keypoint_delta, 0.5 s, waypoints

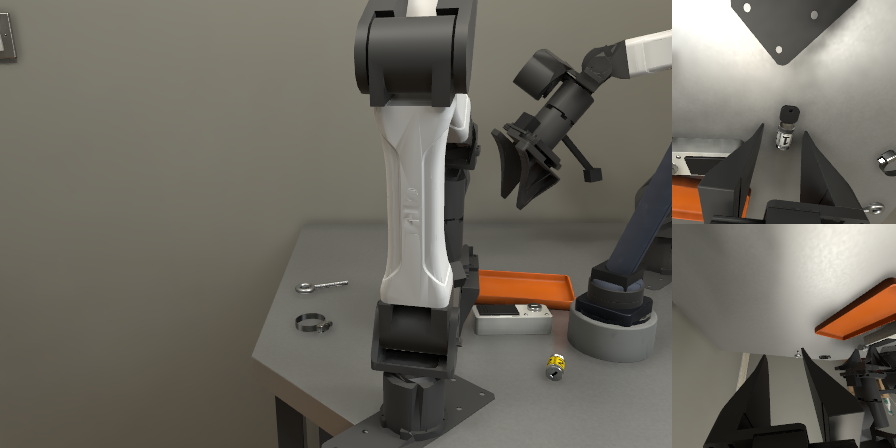R 295 285 1007, -65 76 -9, 32 16 -93, 44. L 118 376 709, -1 100 0, -98 -1 19, 50. Camera 392, -1 31 95, 100 3 0

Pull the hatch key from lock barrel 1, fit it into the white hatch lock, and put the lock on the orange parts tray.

R500500500500501499500500499 L500504502515500500489499505
